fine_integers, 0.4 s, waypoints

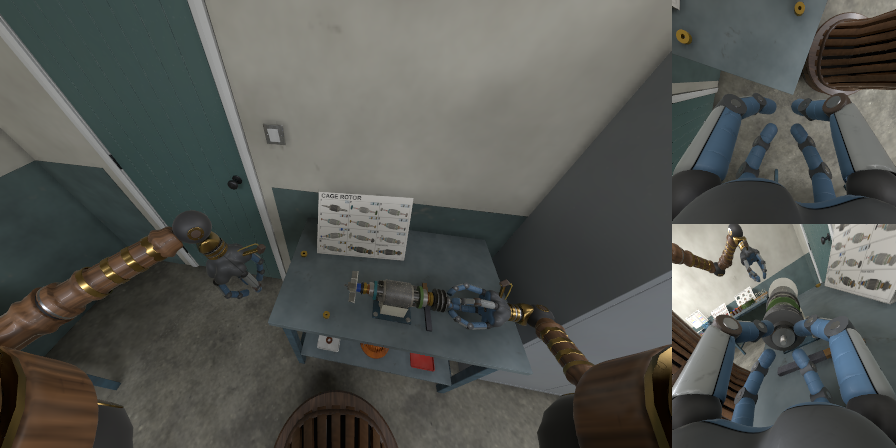R 469 -426 111, 18 98 0, 27 -5 -96, 47, tips 0 -34 179, 33 0 179, 0 33 179, -33 0 179. L 485 278 221, -2 -26 -97, -58 -78 22, 37, tips 0 29 179, 29 0 179, 0 -28 179, -29 0 179. Base. Head 0 46. Camera 114 -1 896, 69 0 -72, 0 -100 0
46947,-42556,11109,-15815,-775,-3573,4706,0,-3381,17950,3295,11,17907,9,3285,17925,-3290,9,17902,48497,27849,22129,27468,-8877,867,3717,0,2856,17891,2862,-3,17858,7,-2821,17860,-2868,-35,17857,0,0,0,-17,8041

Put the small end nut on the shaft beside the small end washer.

47116,-44625,11668,-16102,-930,-3468,3767,0,-2999,17795,2950,11,17760,9,2943,17768,-2939,9,17806,48033,19618,17892,27928,-10550,527,3751,0,2872,17890,2865,-3,17864,7,-2850,17873,-2869,-34,17863,-2,6,-2,-43,8067
